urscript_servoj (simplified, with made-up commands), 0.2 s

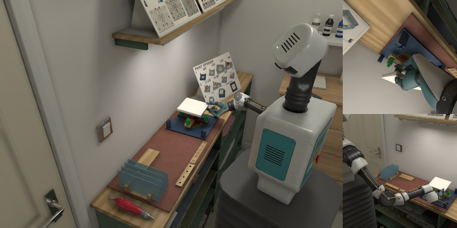R joints 13 43 75 86 -41 135, 587 -466 132, 94 29 19, 15 16 -98, 3, tips 15 35 123, 16 61 124, 7 45 62, -10 43 56, -22 41 51. Torso joints 443. Base. Camera -187 728 970, 56 -63 -54, -75 -66 -1
servoj([0.2276, 0.7481, 1.3175, 1.5087, -0.7196, 2.3508])
rq_move(247)
set_thumb([0.015, 0.035, 0.123])
set_index([0.016, 0.061, 0.124])
set_middle([0.007, 0.045, 0.062])
set_ring([-0.010, 0.043, 0.056])
set_little([-0.022, 0.041, 0.051])
set_torso([0.443])
set_base([0.000, 0.000, 0.0000])

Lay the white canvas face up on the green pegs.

servoj([0.2280, 0.7481, 1.3148, 1.5136, -0.7194, 2.3469])
rq_move(255)
set_thumb([0.020, 0.051, 0.116])
set_index([0.018, 0.048, 0.120])
set_ring([-0.010, 0.044, 0.055])
set_little([-0.021, 0.041, 0.051])
set_base([0.000, 0.000, -0.0001])
